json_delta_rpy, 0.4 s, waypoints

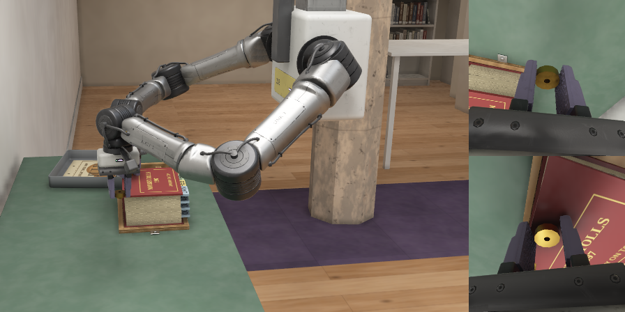R 518 -81 918, 0 0 -100, -91 -41 0, 33. L 555 199 964, 0 0 -100, 100 6 0, 26. Base. Camera 607 1696 1519, -21 -93 -30, -98 21 2

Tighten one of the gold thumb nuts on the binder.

{"right": {"position": {"x": 0.0, "y": 0.2, "z": -0.5}, "rotation": {"roll": -0.1, "pitch": -0.1, "yaw": 52.5}}, "left": {"position": {"x": -0.1, "y": 0.0, "z": 0.4}, "rotation": {"roll": 0.0, "pitch": 0.0, "yaw": -0.2}, "grip": 0.00}, "base": {"forward": 0.1, "left": -0.2, "turn_left": 0.0}}
